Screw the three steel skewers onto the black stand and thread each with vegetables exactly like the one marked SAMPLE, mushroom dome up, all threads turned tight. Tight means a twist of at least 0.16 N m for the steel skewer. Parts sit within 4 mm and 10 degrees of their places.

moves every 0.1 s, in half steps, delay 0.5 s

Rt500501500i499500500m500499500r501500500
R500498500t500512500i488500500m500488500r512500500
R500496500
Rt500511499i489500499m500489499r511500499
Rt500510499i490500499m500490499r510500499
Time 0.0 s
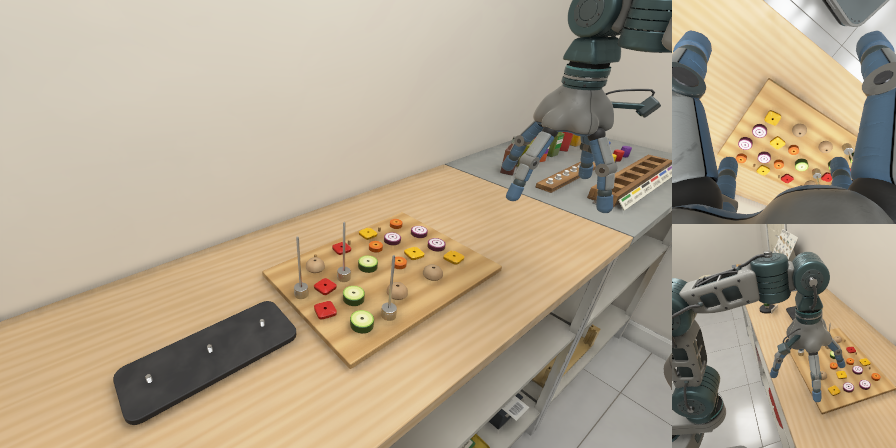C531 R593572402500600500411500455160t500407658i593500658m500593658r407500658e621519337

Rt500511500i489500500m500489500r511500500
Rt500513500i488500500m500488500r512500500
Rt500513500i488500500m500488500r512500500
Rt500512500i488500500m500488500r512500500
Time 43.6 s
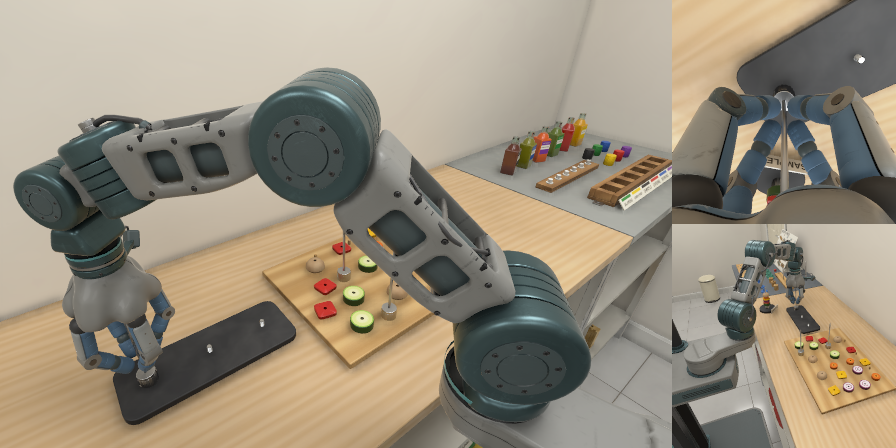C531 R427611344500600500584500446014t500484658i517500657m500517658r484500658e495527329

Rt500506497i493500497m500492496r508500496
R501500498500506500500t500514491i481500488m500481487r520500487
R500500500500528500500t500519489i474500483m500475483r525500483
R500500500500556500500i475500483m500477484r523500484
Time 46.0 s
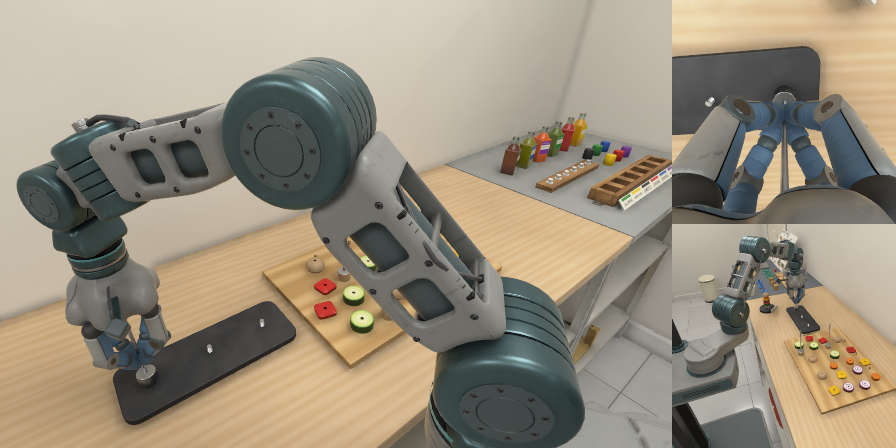C531 R427612344500600500406500533000t500491657i509500657m500508657r492500657e492524322

R499498497500612500500i467499473m501469476r531499476
R499498497499612502500i467499474m501469476r531499476
R499498497502610501500i467499474m501469476r531499476e498504482
R499498497502610501500i467499474m502469477r531499477
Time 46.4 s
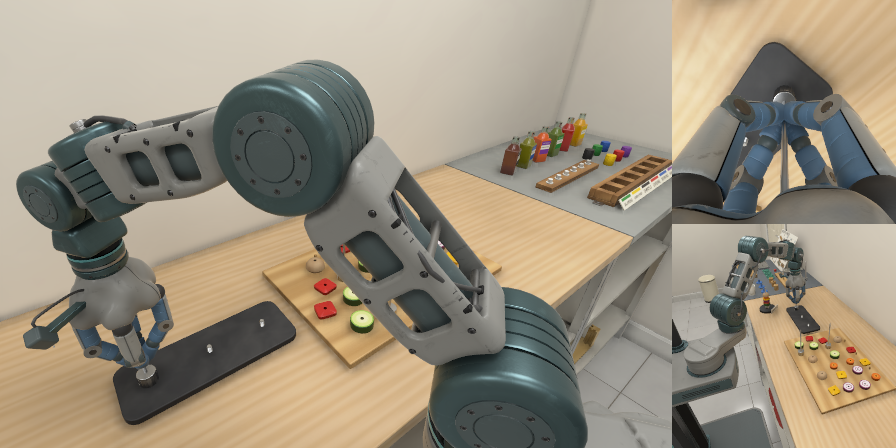C531 R427612344500600500460500592000t500491657i509500657m500508657r492500657e492524320

R499498497500612500500i467499474m502469477r531499477
R500498500500610500500t501522485i467499473m502469476r531499476
R500498500500594500500i467499474m502469477r531499477
R500498500500568500500t500517490i474499482m501476484r524499484
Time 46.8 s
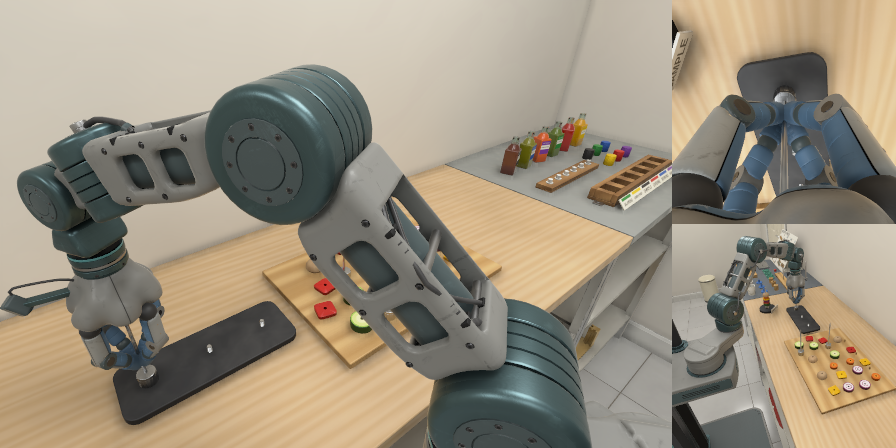C531 R427612344500600500541500591000t500491657i509500657m500508657r492500657e491525318

R500498500500512500500t500506497i490500495m501491495r509500495
R500498500502458501500t500499500i501500500m500501500r499500500
R500498500502418501500t500497500i503500500m500503500r497500500
R500498500500398500500t500495499i505500499m500505499r495500499
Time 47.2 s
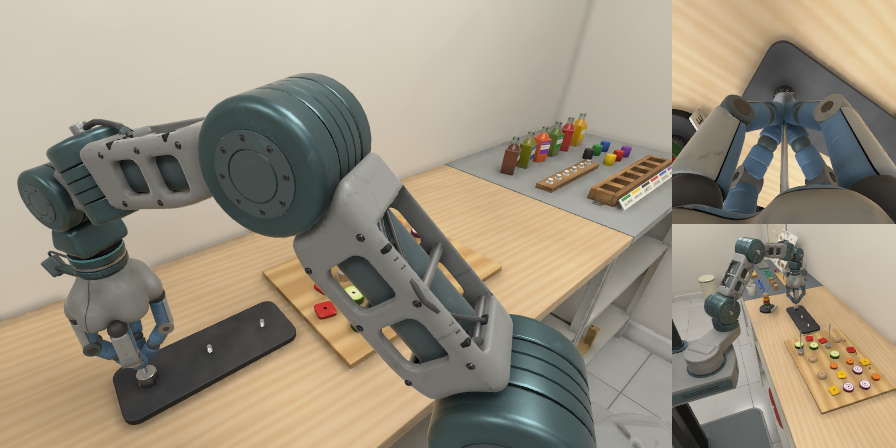C531 R427612344500600500595500532000t500491657i509500657m500508657r492500657e490526315

R500500500498390499500t500490499i509500499m500509499r489500499
R500500500500388500500t500492500i507500500m500509500r491500500
R502500501500388500500t500496501m500506501
R502500501500388500500i501500501m500502501
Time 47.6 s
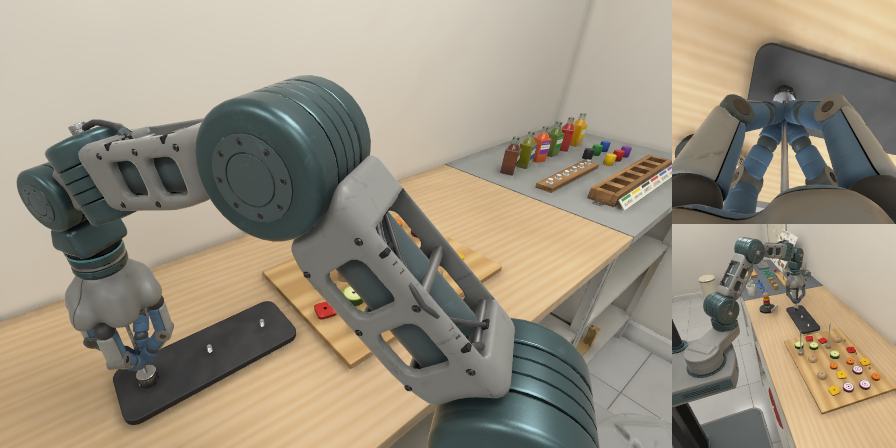C531 R427612344500600500598500519001t500490657i511500658m500510657r491500658e490526315

R500500500500388500500e500498504
R500500500500388500500
R501500498500388500500
R501500503498388499500
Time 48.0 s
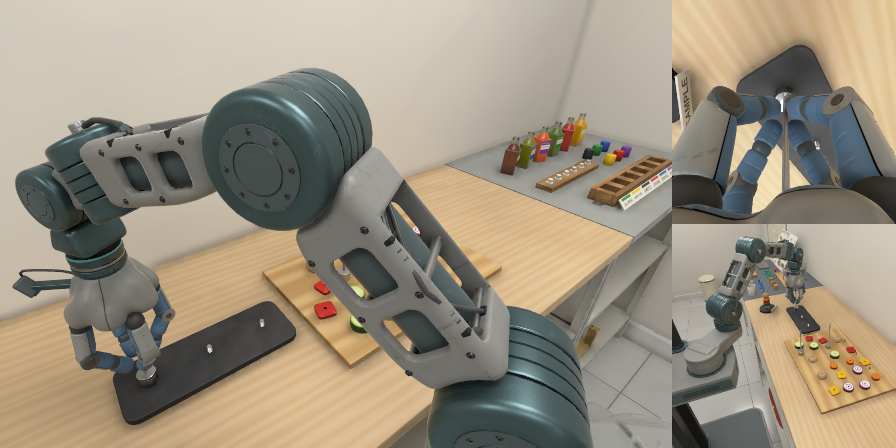C531 R427612343500600500556500583017t500481657i518500657m500518657r482500657e491525317

R499500502498390499500
R500500500500390500500
R501500498500388500500
R500498500500388500500
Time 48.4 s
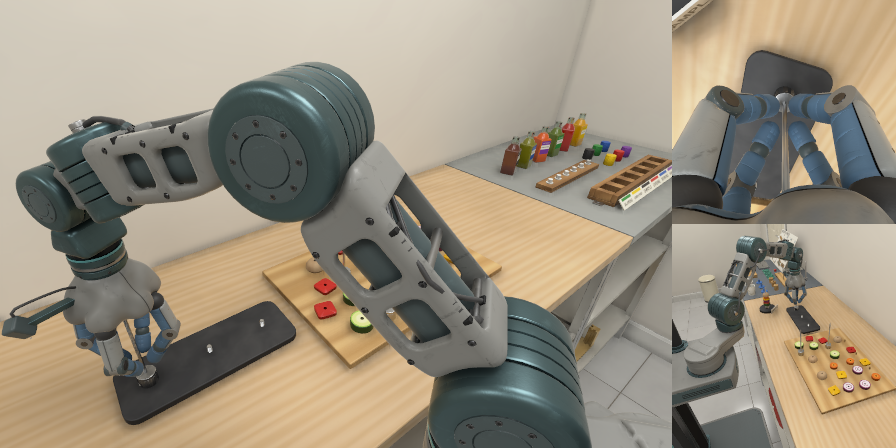C531 R427612343500600500475500597020t500481658i520500658m500520658r480500657e491524318

R500500500500388500500
R500500500500388500500
R500500500500388500500
R500500500500390500500
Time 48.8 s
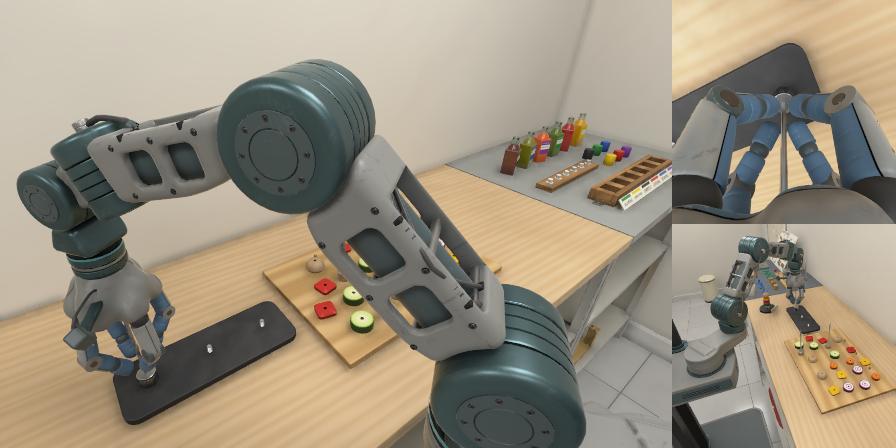C531 R427612344500600500412500547020t500481658i520500658m500520658r480500657e492524321

R500500500500390500500
R500498500500388500500
R502500501500388500500
R502500501500388500500
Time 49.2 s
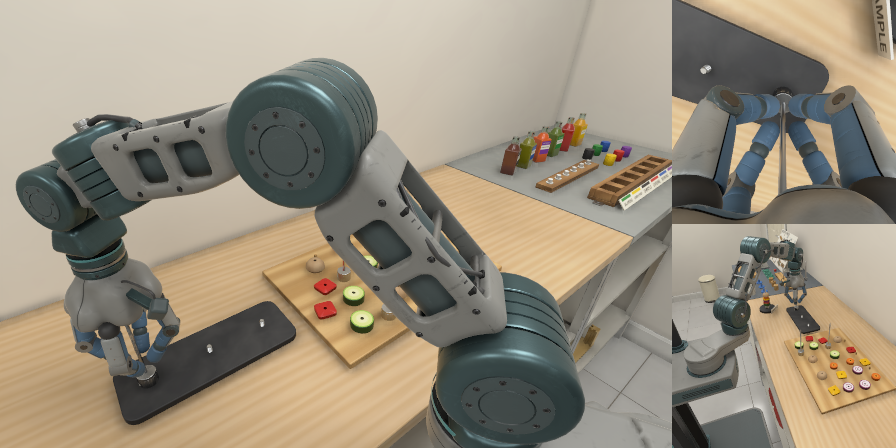C531 R427612343500600500406500466020t500481658i520500658m500520658r480500657e493525324

R500500500500388500500
R500500500500388500500
R500500500499390502500
R500500500499392502500t500505500i494500500m500494500r505500500
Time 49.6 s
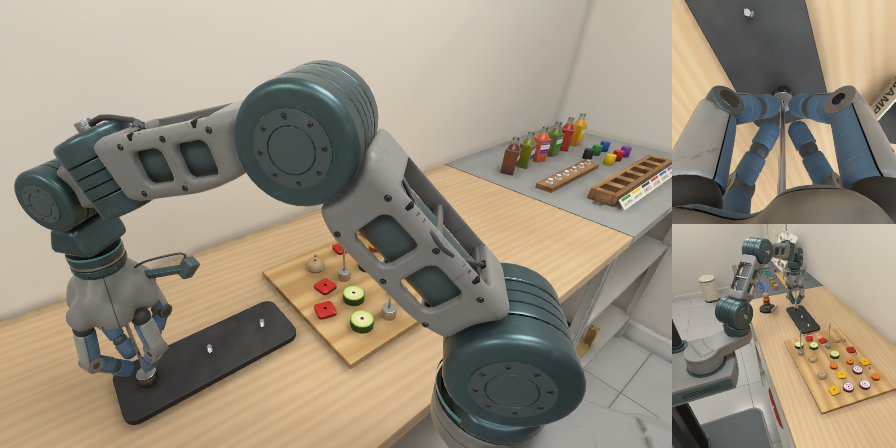C531 R427612343500600500461500408020t500481658i520500658m500520658r480500657e494525326

R499498502500406500500
R500500500500428500500t500505500i494500500m500494500r505500500
R500500500500460500500t500506500i494500500m500494500r505500500
Rt500505500i494500500m500494500r505500500
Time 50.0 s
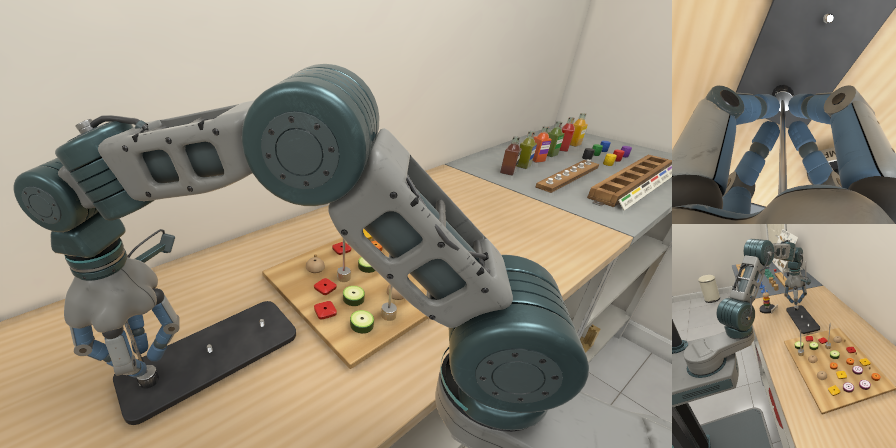C531 R427612343501600500543500410020t500481658i520500658m500520658r480500657e494526328

Rt500506500i494500500m500494500r505500500
Rt500501499m500494499r506500500
R503500499500504500500i498500499m500496499r507500499
R501500498500524500500t500507497i491500495m500491495r508500496
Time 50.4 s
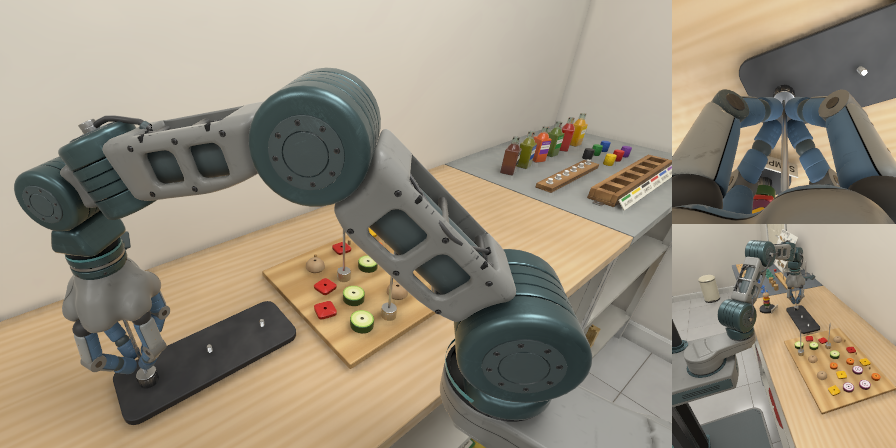C531 R427612343500600500590500457010t500486658i514500658m500515658r484500657e495527330

R500500500500550500500t500516492i478500486m500478486r519500487
R500500500500576500500t500523487i467500477m500469478r528500479
R500500500500594500500t500525483i463500472m500465473r532500475
R500498500500600500500
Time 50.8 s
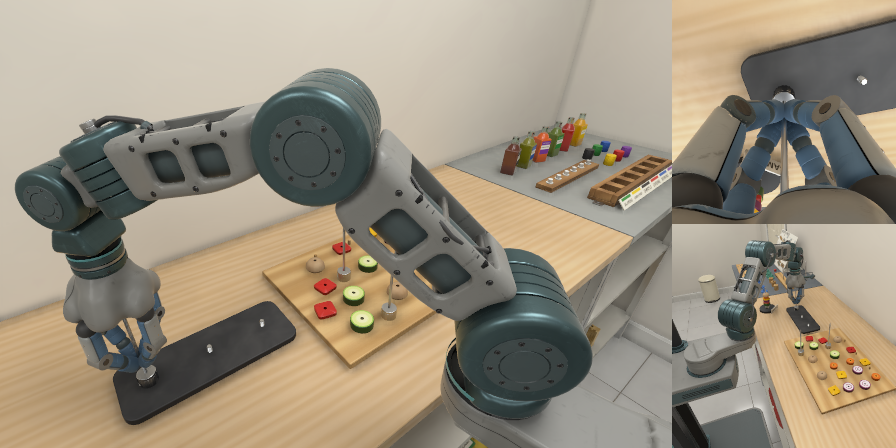C531 R427612344500600500593500462003t500489659i511500659m500511659r488500659e495527330

R500498500500602500500r531500476
R500498500500602500500
R501498498500602500500
R501498498500602500500
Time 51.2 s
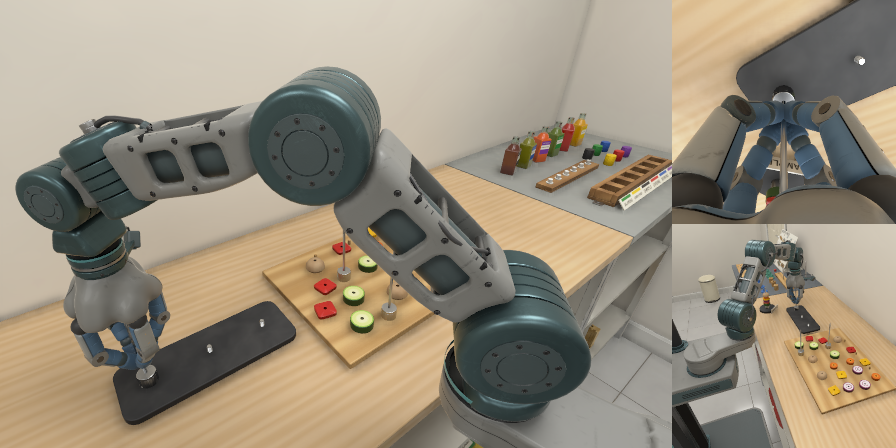C531 R427612344500600500575500434000t500490658i509500658m500508658r491500657e495527329

R501498498500602500500
R503498499500600500500
R503498499500600500500
R503498499500602500500e494496483
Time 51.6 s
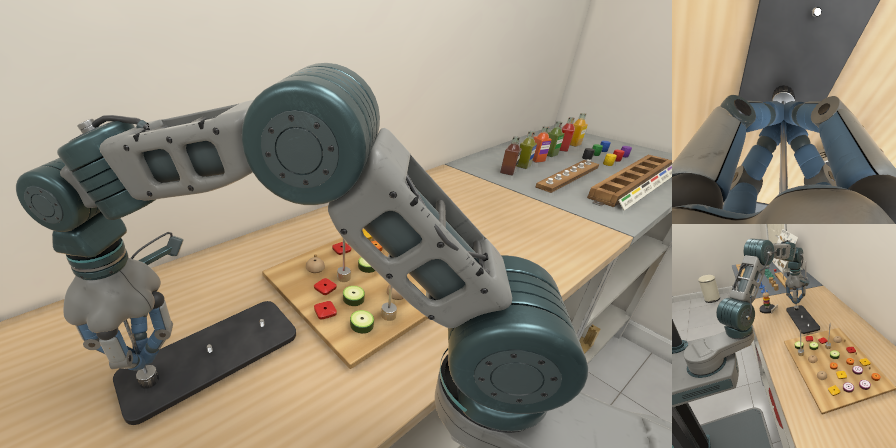C531 R427612344500600500509500400000t500491658i509500658m500508658r491500657e494526328

R503498499500602500500
R503498499501602498500
R503498499498602499500
R503498499500602500500
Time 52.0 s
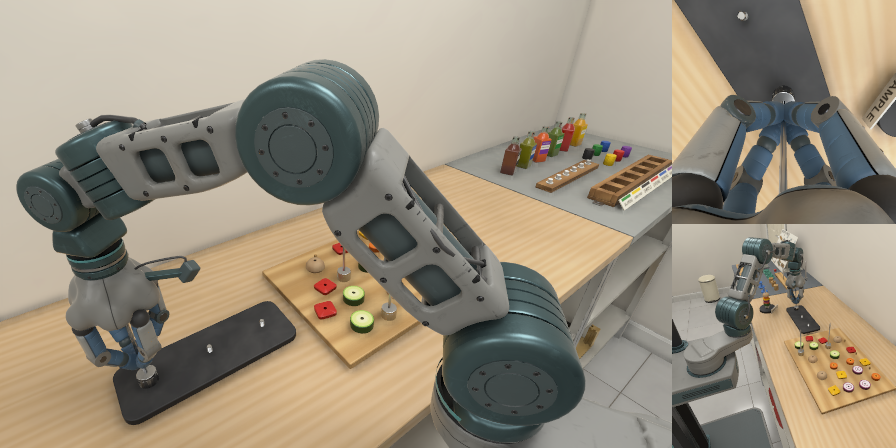C531 R427612344500600500438500421000t500491658i508500658m500508658r491500657e494525326

R503498499500602500500
R503500499500602500500
R503500499500598500500
R503500499498586499500
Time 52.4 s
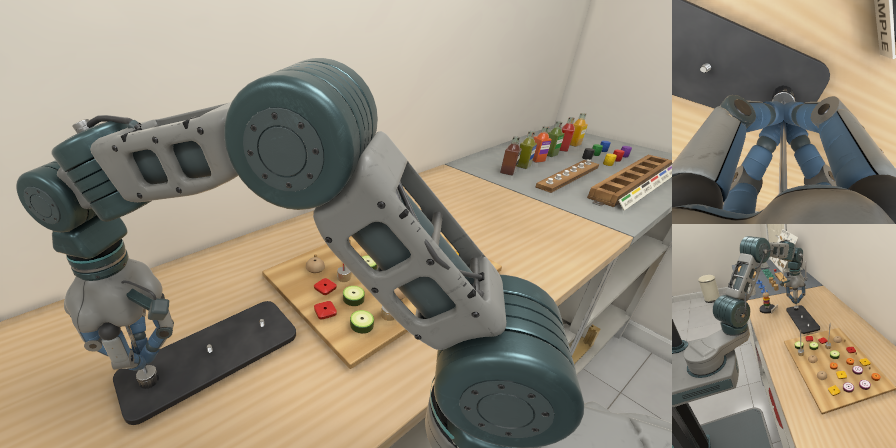C531 R427612344500600500401500485000t500491657i508500658m500508658r491500657e493525323

R502500501498562499500t500518489i474500482m501472481r525500483
R504500501501514498500t500506497i491500495m500490495r510500495
R504500500501466498500t500498500i502500500m500501500r500500499
R504500501500432500500t500496500i504500500m500503499r498500499
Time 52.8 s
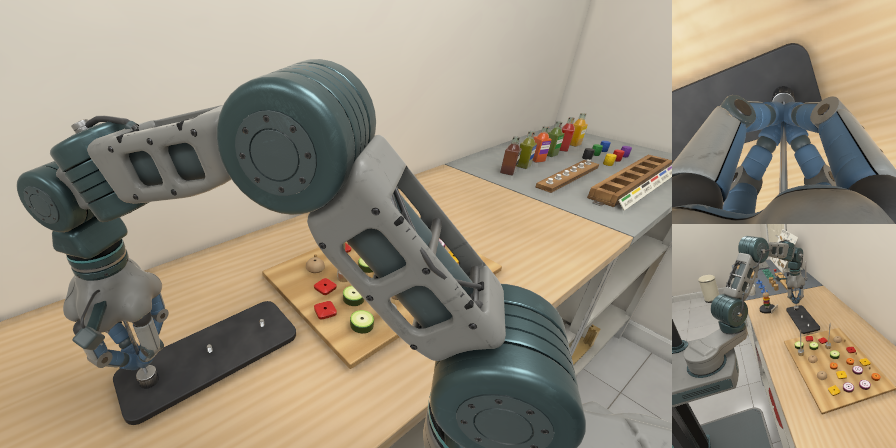C531 R427612344499600500418499557000t500491657i508500658m500508658r490500657e492524321

R504500501500412500500t500495500i505500500m500504499r496500499
R502500501500404500500t500485499i518500499m500517498r484500499
R500500500498404499500t500483500i522500499m500521498r484500500
R500500500500406500500i516500499m500514499r488500500
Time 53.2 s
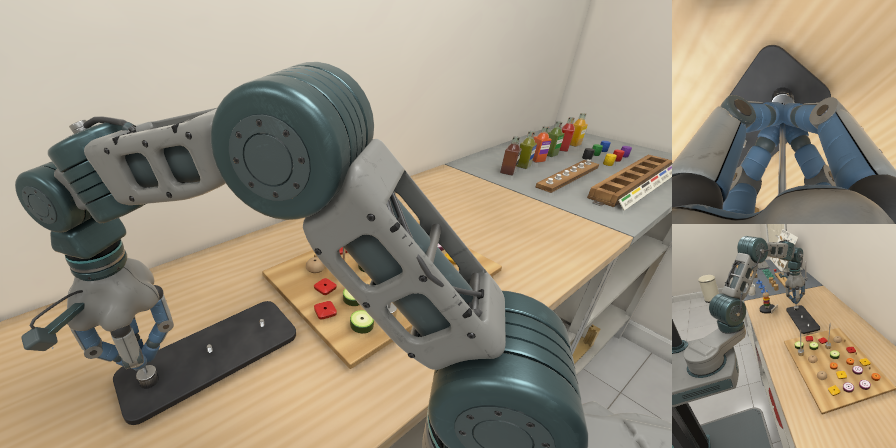C531 R427612343500600500448500585000t500492657i507500657m500509658r489500658e491525320

R500500500500406500500t500494501i507500500
R500498500500404500500i500500501m500500501
R500500500500404500500
R500500500500406500500i499500500
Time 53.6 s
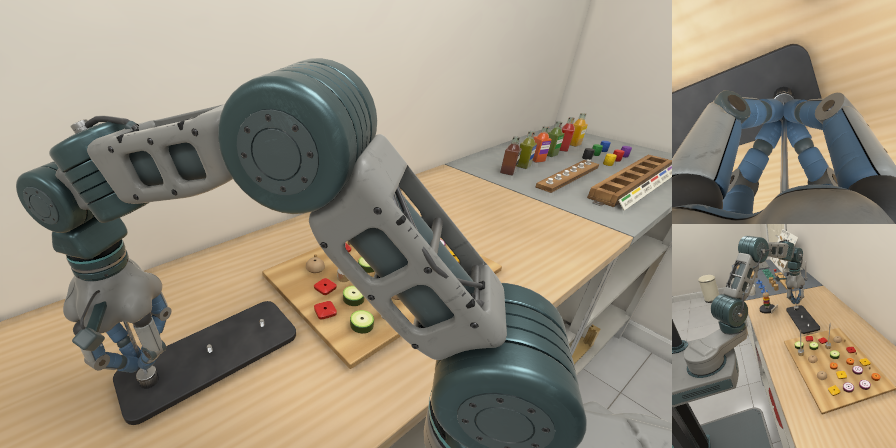C531 R427612343500600500409500541012t500485657i514500658m500516658r483500657e492524321

R500500500500408500500
R500500500500422500500
R501500503501440503500
R502504501497466514500
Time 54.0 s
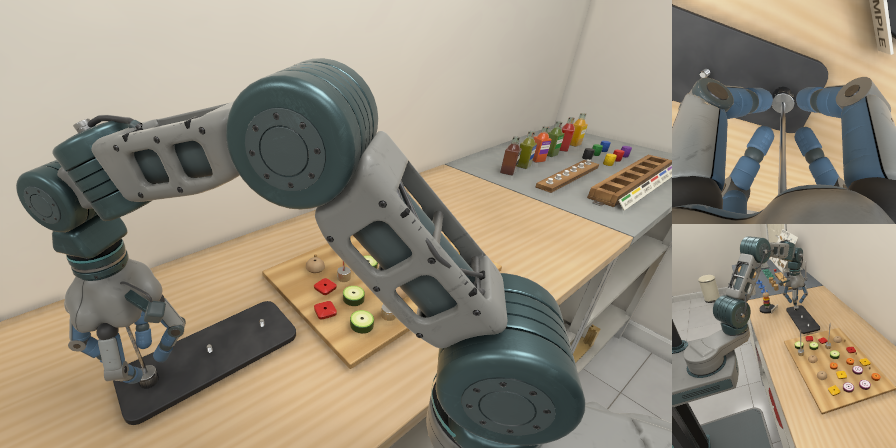C531 R427612343500600500404500472039t500471657i529500657m500529657r472500657e493525324

R504508501492488527500
R508510503489498534500
R508512501486500538500
R506512500486502538500
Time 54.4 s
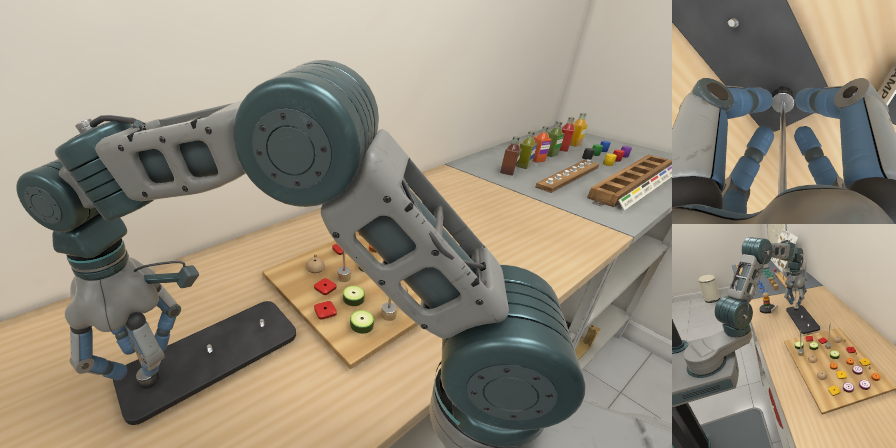C531 R427612343500600500441500419038t500471657i528500657m500529658r471500657e494525326

R506514502487502536500
R504520501492502523500
R503528499
R501526498
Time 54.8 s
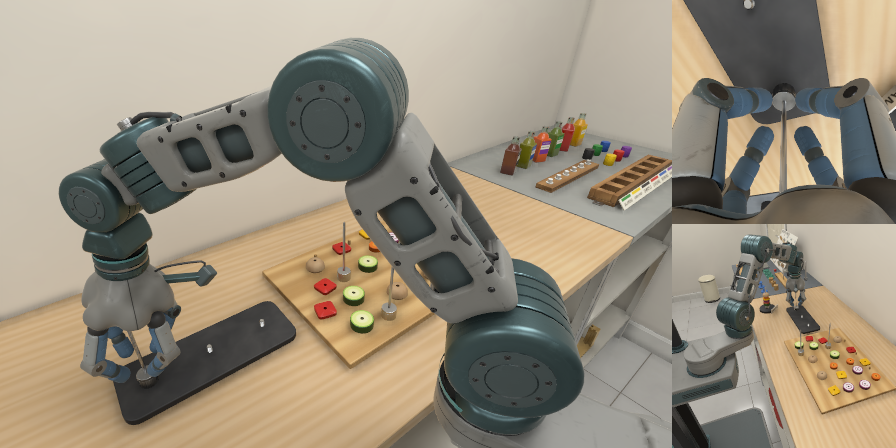C531 R427614344484599496456489411038t500471657i528500657m500529658r471500657e501521329

R502520501
R501510503
hold
hold
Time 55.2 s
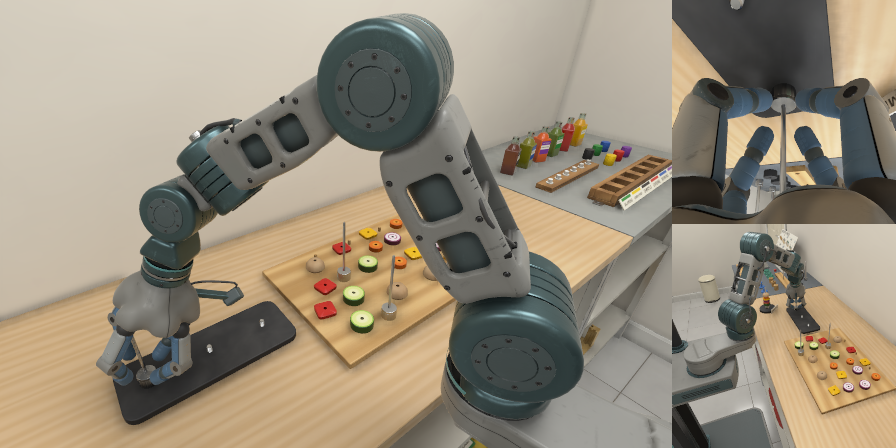C531 R428617344462592488460472413038t500471657i528500657m500529658r471500657e509517334

Rt500510501i490500501m500488500r511500501
Rt500504499i494500498m500492497r507500498
Rt500513494i480500491m500478490r521500490
Rt500520488i470500481m500469481r531500481
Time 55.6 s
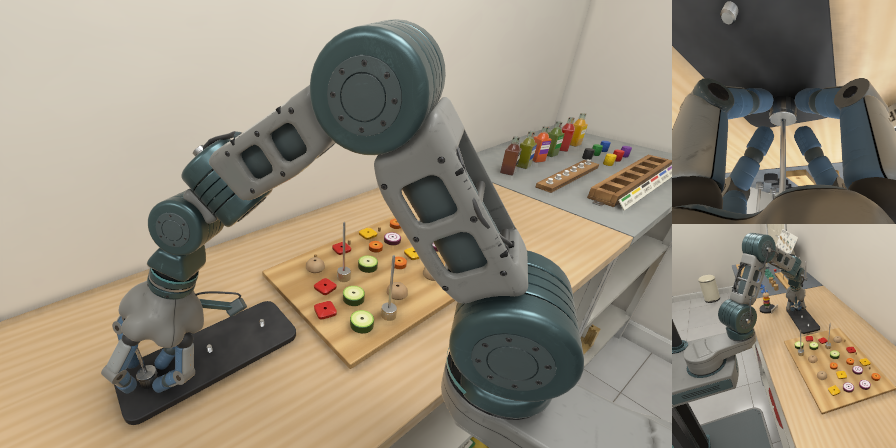C531 R428621344461591488460472413037t500472657i528500657m500529658r471500657e508518335

R501500498500506500500t500516492i477500487m500477488r522500488
R501500498500518500500t500514494i479500489m500481490r518500491
R500504496498528499500r509500496
R500504496498534499500t500514493i478500488m500485491r510500495
R500504496500536500500m501484490r511499494e493490468
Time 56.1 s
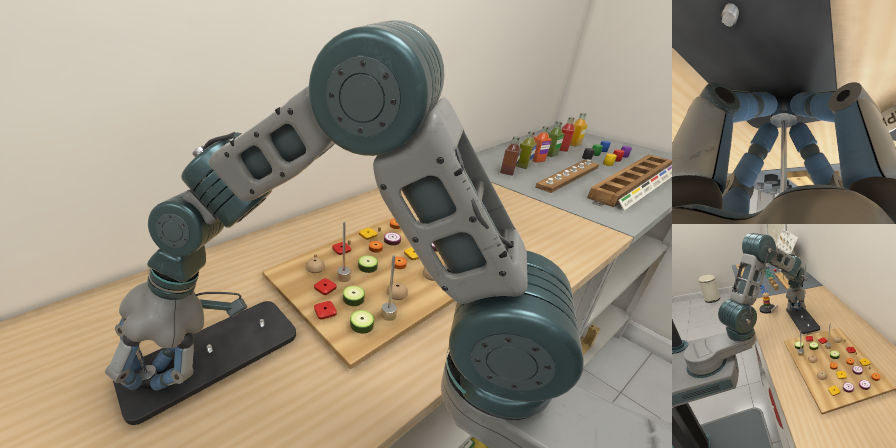C531 R428621344462592488460472413023t500478656i521500656m500520656r479500656e508519335

R500504496501536498500t500516492i477499487m501483490r512499494
R499504497499536497500t500516491i476499486m501481488r513499493
R499504497498536499500t500517490i475499485m501480487r514499492
R499504497500536500500t500518490i474499484m501479486r515499491
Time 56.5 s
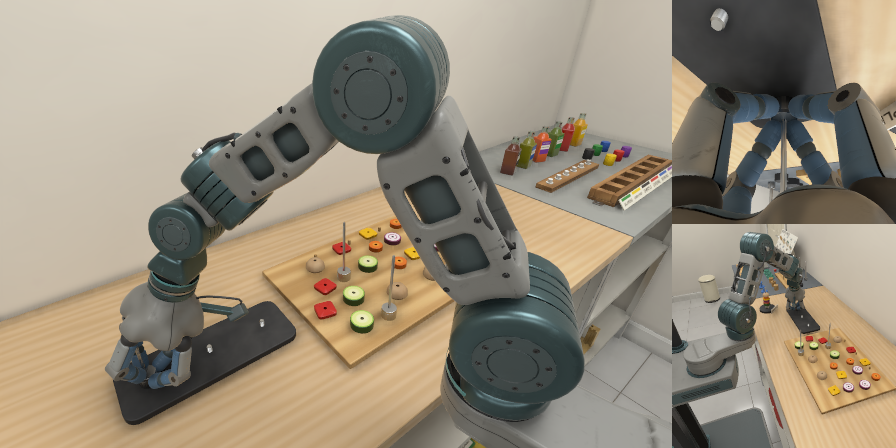C531 R428621344460591492451471418014t500480656i520500655m500513653r486500653e508517333

R499504497500536500500i474499484m502478485r517499490
R496506499498536499500i476499486m502476484r519499489
R496506500498536499500t500518490i476499485m502475482r521499487
R497506503498528499500i477499486m502475482r522499487
